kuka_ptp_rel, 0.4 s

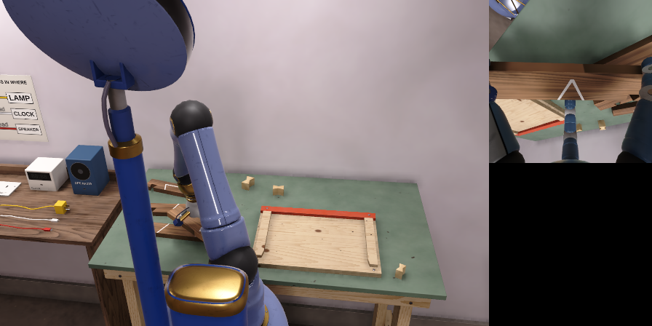R joints -39 26 -9 121 -22 27 25, 449 159 88, 23 -15 -96, 89 43 14, 137, tips 0 -112 126, 91 55 132, -10 5 147. Torso joints 586. Base. Camera -757 -180 1051, 85 15 -50, 16 -99 -3

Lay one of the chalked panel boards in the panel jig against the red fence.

PTP_REL {A1 4.06, A2 2.55, A3 -5.45, A4 -4.91, A5 7.12, A6 6.79, A7 10.05}
GRIP(122.4)
